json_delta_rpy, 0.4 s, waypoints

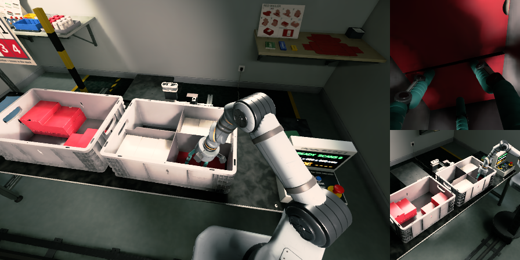R 479 265 61, 0 33 -94, -87 -47 -17, 73. Base. Head 10 49. Camera 17 182 871, 65 12 -75, 17 -98 0

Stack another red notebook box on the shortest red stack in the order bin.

{"arm": {"position": {"x": 0.1, "y": -9.1, "z": -3.2}, "rotation": {"roll": 0.1, "pitch": 0.0, "yaw": 0.0}}, "base": {"forward": 0.0, "left": 0.4, "turn_left": 0.0}}
